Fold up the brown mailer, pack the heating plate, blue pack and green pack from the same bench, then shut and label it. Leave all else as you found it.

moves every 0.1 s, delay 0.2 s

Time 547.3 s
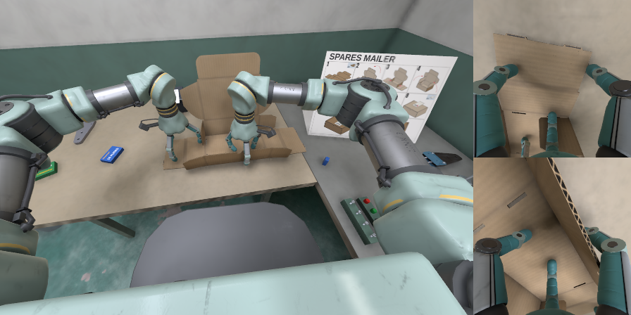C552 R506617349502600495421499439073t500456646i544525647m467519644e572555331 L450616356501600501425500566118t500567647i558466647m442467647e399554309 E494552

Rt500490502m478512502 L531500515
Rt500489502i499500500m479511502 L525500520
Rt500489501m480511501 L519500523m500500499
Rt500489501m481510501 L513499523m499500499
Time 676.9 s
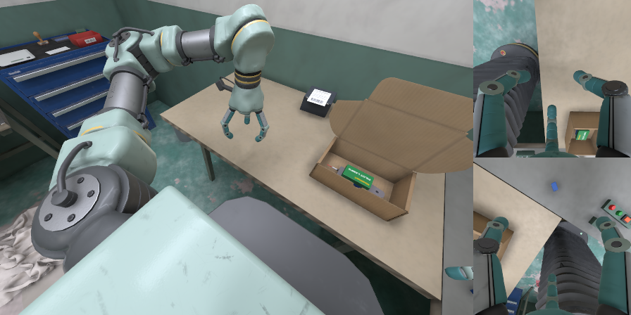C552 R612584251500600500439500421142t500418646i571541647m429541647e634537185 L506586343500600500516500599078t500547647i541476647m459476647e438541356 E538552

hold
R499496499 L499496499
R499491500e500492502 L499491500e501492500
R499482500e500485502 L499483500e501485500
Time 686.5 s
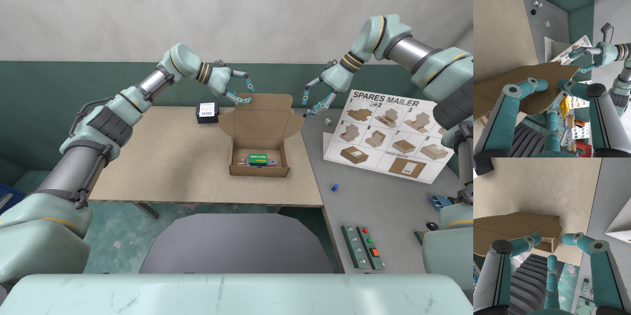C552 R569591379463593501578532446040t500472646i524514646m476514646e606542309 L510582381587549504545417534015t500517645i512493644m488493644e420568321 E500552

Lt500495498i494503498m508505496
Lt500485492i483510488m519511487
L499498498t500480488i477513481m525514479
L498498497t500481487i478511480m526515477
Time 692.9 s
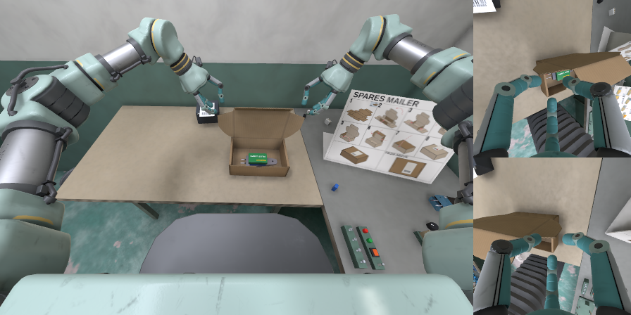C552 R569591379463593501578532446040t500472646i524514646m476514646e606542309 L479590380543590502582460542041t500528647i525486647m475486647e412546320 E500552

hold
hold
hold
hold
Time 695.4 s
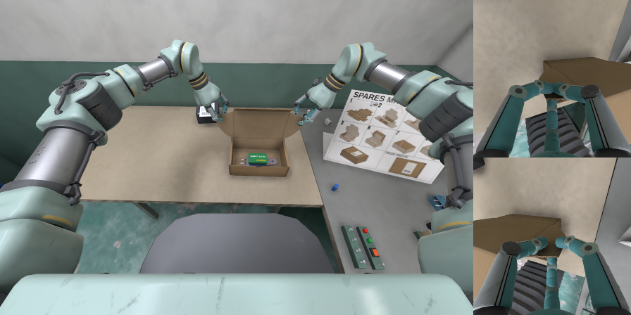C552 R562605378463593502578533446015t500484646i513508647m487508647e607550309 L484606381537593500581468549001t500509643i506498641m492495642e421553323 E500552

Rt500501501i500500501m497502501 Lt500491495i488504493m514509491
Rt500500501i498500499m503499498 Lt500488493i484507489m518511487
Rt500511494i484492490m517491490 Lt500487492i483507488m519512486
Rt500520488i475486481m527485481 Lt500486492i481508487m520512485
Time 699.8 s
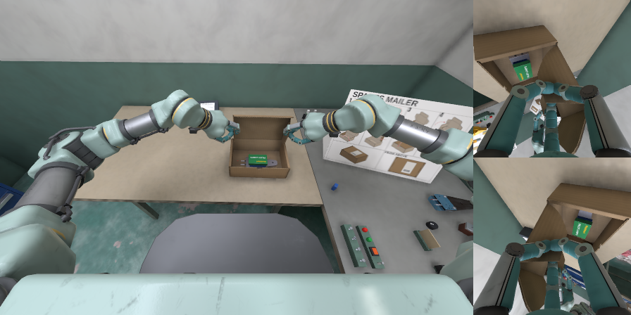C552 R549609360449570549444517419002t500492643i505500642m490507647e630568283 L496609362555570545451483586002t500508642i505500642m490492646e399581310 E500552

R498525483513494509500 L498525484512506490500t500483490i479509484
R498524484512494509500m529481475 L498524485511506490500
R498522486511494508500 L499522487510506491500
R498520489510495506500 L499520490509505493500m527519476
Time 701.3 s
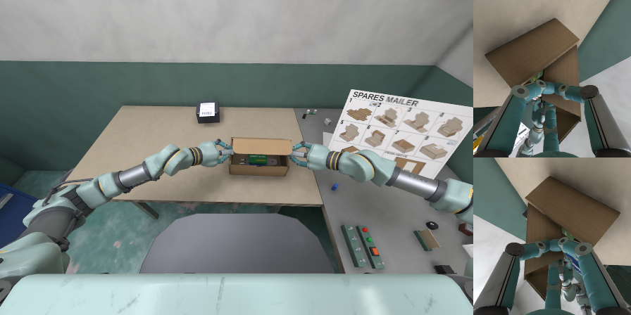C552 R550623351434546560448530420004t500490644i506499641m490509647e635578266 L494623353571546554455470584003t500509643i505501641m490490647e391602289 E500552

R498501490i511511505m494500499 Lt500494497i492500497m513511490
R499500485i508510504 Li493500497
R502500480m499500500 Lt500494497i493500498m512510491
R506498478t500498499i502502500m498501500
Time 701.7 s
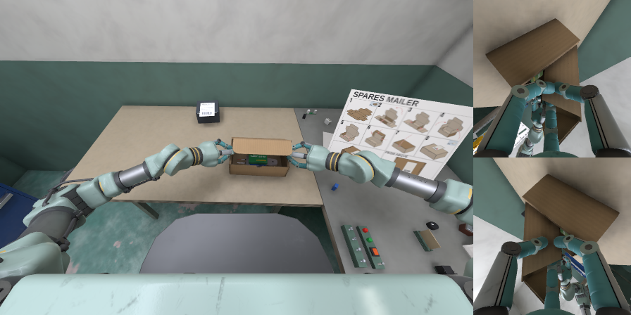C552 R550624349434546559448529419021t500481647i516508646m484509646e636578264 L494623353571546554455470584004t500510644i505501641m489491647e391602288 E500552

R517495479i500499499 Li494499498
R527491484500500499500t500496500i502500499m497502500
R530486495496499493500t500489500i509505499m490506500
R525481504493496487500t500481500i516509500m484510500 Lt500494498
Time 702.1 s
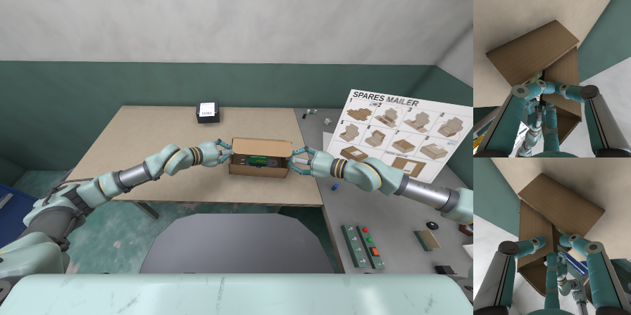C552 R553623343434546559449529419027t500479646i519511647m482510646e639573258 L494623353571546553456470585004t500510644i506501641m490491646e391602289 E500552

R519476511490494483500t500476500i521512500m479513500 Lm511509492
R517476512489493481500t500479500i519511500m481511500
R517475513488493480500
R517476513488494480500
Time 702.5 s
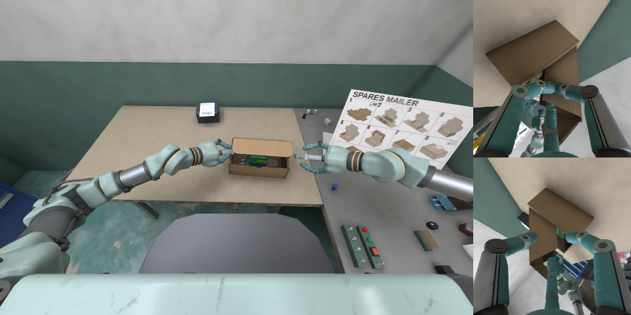C552 R563617344439560552456529415069t500456647i536521647m464521647e641564260 L494623353571546553456470585004t500510644i506501641m489491646e391602289 E500552

R514477515489494480500m497502500
R509480518489494481500
R497484526489494481500
R486489533488494480500
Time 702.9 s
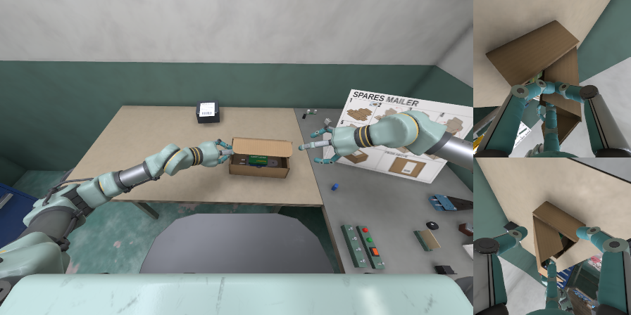C552 R568610349452579538470526408088t500448646i545526646m455526647e637560271 L494623353571546554456470584004t500510644i506501641m489491647e391602289 E500552

R475493539488494480500
R469495542488495479500
R466496544489495480500e434473572 Le500499501
R465497544489494480500
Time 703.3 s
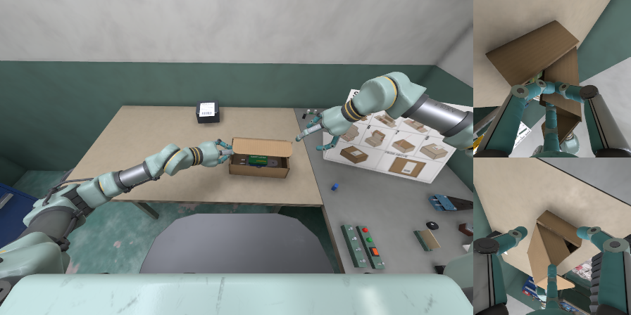C552 R563607362472594521484517403089t500448646i545526646m455526647e623555294 L494623353571546553456470585004t500510644i506501641m489491647e391602288 E500552

R464499542490494480500
R461502536490494481500
R456508526494496486500
R452514516
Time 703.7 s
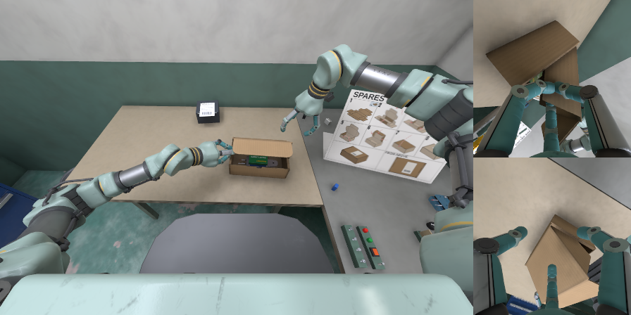C552 R553607375491599508493507401089t500448646i545526646m455526647e597546315 L494623353571546553456470585004t500510644i506501641m489491647e391602288 E500552

R448520506
R449523500 Li494499499
R459525496
R473523495
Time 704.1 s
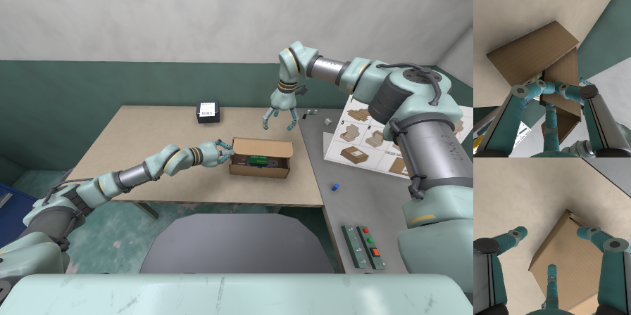C552 R537613381501600503496503400089t500448646i545526646m455526647e578548323 L495623353571546553456470585004t500510645i506501641m489491646e391602288 E500552

R487519496
R495513497 L501500499
R500507497
hold
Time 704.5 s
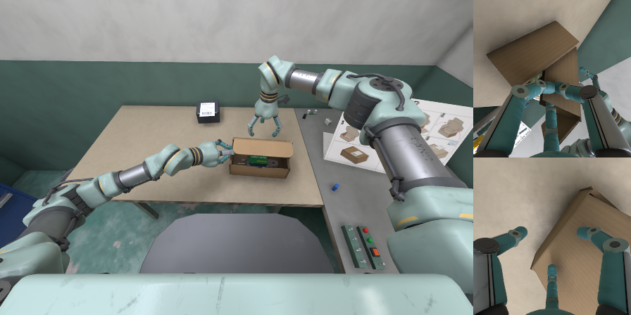C552 R527621380501600504496504400089t500448646i545526646m455526647e573553324 L495623353571546553456470585004t500510645i506501641m489491646e391602288 E500552

hold
hold
R502499498
R503500498 Lt500495497i495500498
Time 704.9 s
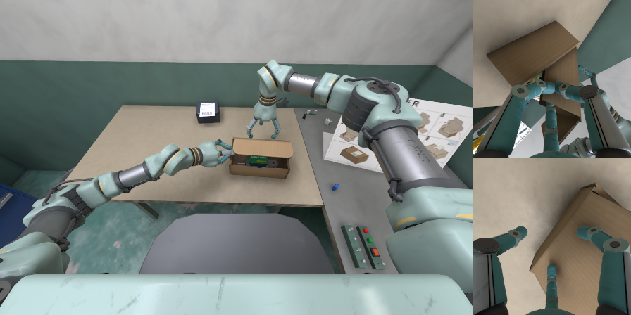C552 R527622379500600504496504400089t500448646i545526646m454526647e573554324 L494623353571546553456470585004t500510645i506501641m489491646e391602288 E500552

L502501499t500497498i498498500m508508494
Lt500503501i505494504m501503498
Rm501502500 L502501498t500507502i510491506m496500500
L501500496t500507502i511490506m495500500
R501500498500500500500 L500500491i510490505m496500500
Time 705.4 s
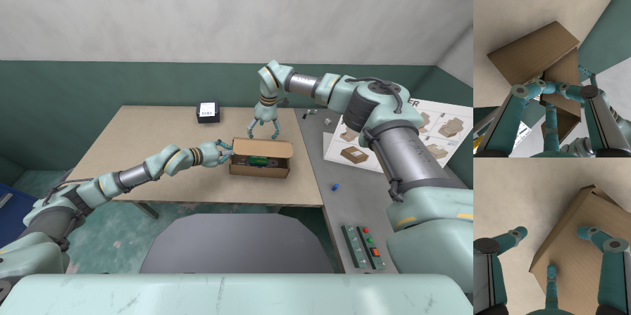C552 R527622379500600504496504400089t500448646i545526646m454525646e574554324 L495624353571546553456470585010t500513645i509500643m487491647e391602288 E500552

Rm501502500 L499499486i507491503m497500500
L496499481i502494501m499500500
R501499498 L491497480t500503500i501498500m498499500
Rm502503501 L481495481
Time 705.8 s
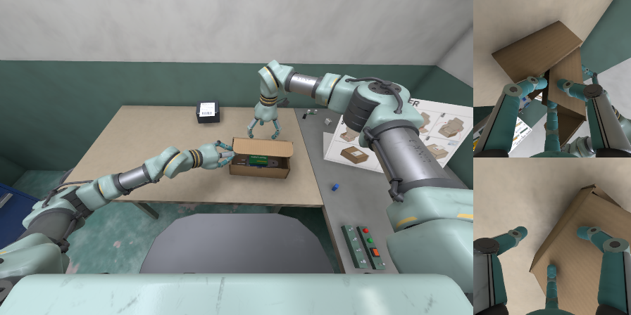C552 R527622379500600504495504400089t500448647i545526646m454525646e574554324 L494624350571546553456471585023t500518647i518490647m483491647e390603285 E500552

L471491486499500500500t500504500i502500499m497498500e474482485
Rm502504501 L472490490494497504500t500511500i509496499m490494500e477477495
L478490494488493507500t500519500i515492500m484490500e488475509
L485490496484491510500t500517500i515492500m485491500
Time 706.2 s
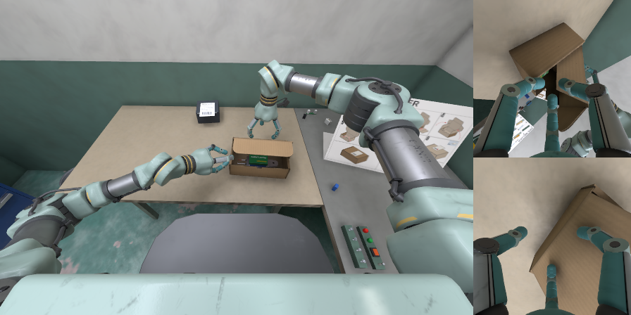C552 R527622379500600504495504400088t500448647i545526646m455525647e574554324 L486622344570548553455472585032t500524647i521488647m480489647e382599280 E500552

Rm501504500 L487491497483490511500i510494500
L487490498482490512500
Rm501504500 L487491497482490512500
R501500498 L487490497482490512500
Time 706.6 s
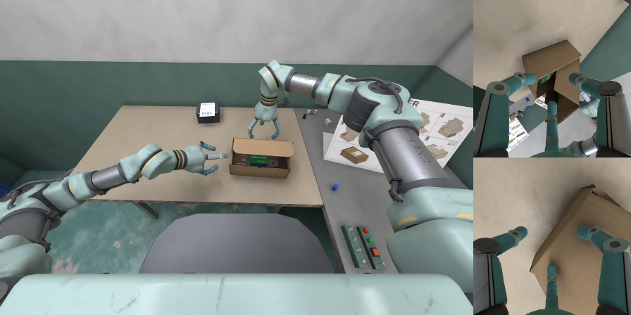C552 R527622379500600504495504400088t500448647i545526646m455526647e574554324 L480621343559563550449481584064t500541647i535480647m466480647e382591287 E500552

L486491497482490511500
L488491497483490511500
Rm501505499 L490491495482490512500
L496490491482490512500
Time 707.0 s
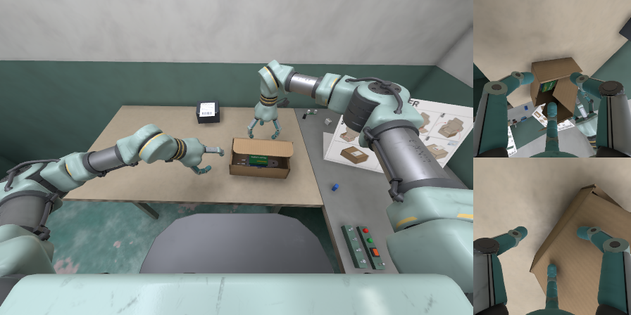C552 R527622379500600504495504400088t500448647i545526646m455526647e574554324 L475618342544580541441492580066t500541647i536479647m465480647e385583296 E500552

L503489485482490512500
Rm500504500 L512489478483490512500
L519488473483490512500
L523488470483490511500
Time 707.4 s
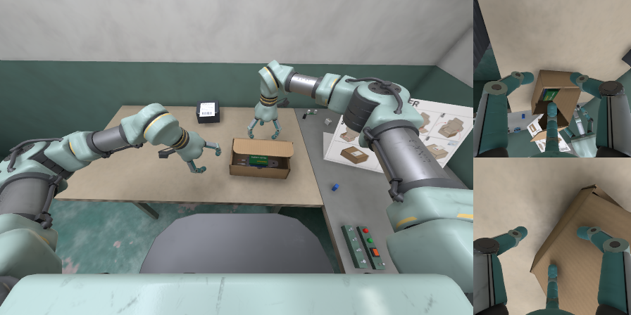C552 R527622379500600504495504400089t500448647i545526646m455527646e574554324 L473616338528592526432500573066t500541647i536479647m465480647e392574305 E500552

Rm499503501 L524488469482490511500
L523488469482490511500
L524488470482490511500
Rm499502501 L529490473484491510500
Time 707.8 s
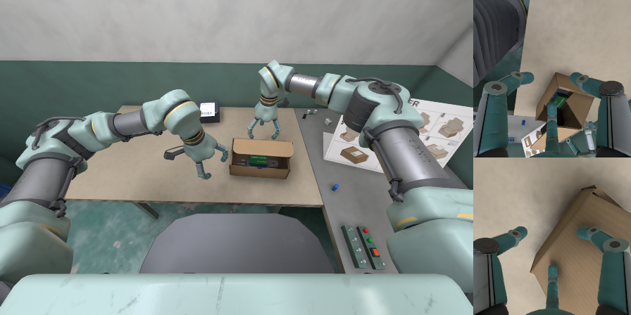C552 R527622379500600504495504400089t500448647i545526646m455527646e574554324 L480612328513599509423504564066t500541647i536479647m465480647e407568316 E500552

L535492478487493509500
L544495485492496506500
L551497492496498503500
L557499498
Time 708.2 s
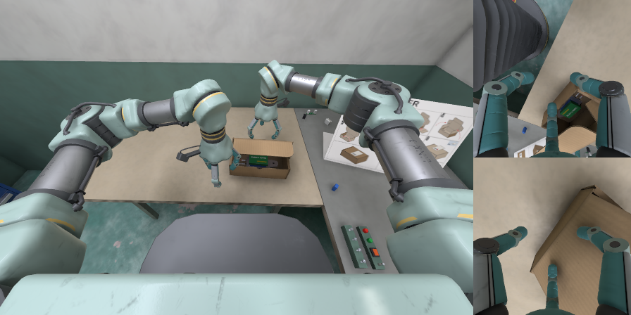C552 R527622379500600504495504400089t500448647i545526646m455527647e574554324 L490609318501600491416505555066t500541647i536479647m465480647e424565323 E500552

L559500503
Rm499502500 L558501510
L552501516
L535500514
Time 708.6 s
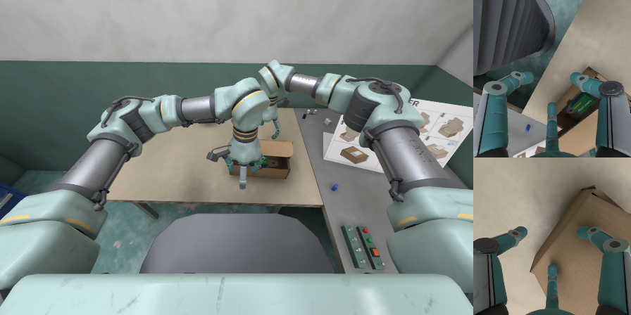C552 R527622379500600503495503400089t500448647i545526646m455527647e574554324 L509609318499599488416505554066t500541647i536479647m465480647e444564325 E500552

hold
hold
hold
hold
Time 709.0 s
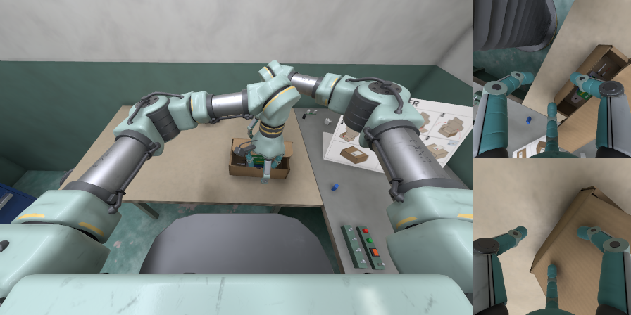C552 R527622379499600503495503400089t500448647i545526646m454527647e573554324 L521610322499599488416505554066t500541647i536479647m465480647e452563325 E500552

R503499496500502499500m500502500 L499498503500502500500
R506499493500504500500 L499498507501504500500
R506499493m500502500 L499499508
L500502506
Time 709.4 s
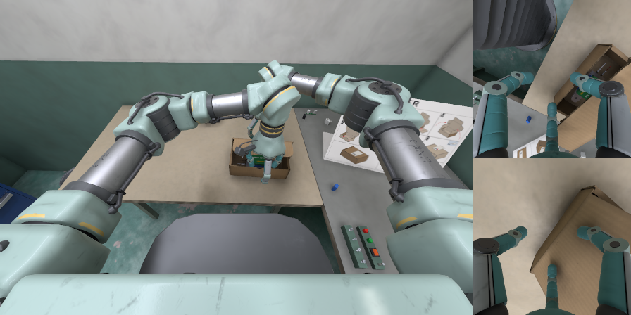C552 R528622379500600503494503400089t500448647i545526646m454526647e575554324 L521610323499599489416505555066t500541647i536479647m465480647e453562325 E500552

L500510504504501499500m499500500
R500499498500500499500m502503500 L500518503507500499500
R500500498i502502501m502504500 L499523503510500499500
L499525504511500499500m497501500
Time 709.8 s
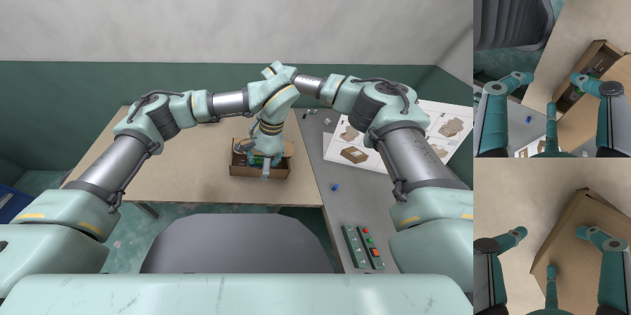C552 R529622378499600504492504400088t500448647i544525646m453525646e576554323 L521612326499600491418504557066t500541647i536479647m466479647e452564325 E500552

Ri502503501 L500524507509500499500m497501500
R500501497m502504500 L500522509507500499500
Rm502505500 L500520512503499500500m497501500
Ri503504500m503505500 L500517514
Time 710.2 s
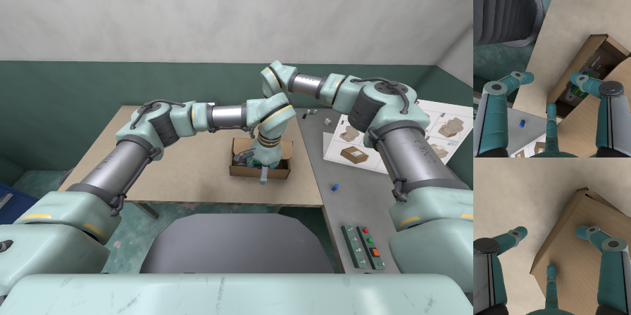C552 R529622378500600504492504400088t500448647i544524647m454525646e576553323 L521621328501600504418498558066t500541647i536479647m465479646e451569324 E500552

L501515516e502503499
R500502497i503505500 L501511516501500500500e502499500
R500504496m503506500 L501507511503500500500
R500506495i503505500 L501503505506500499500
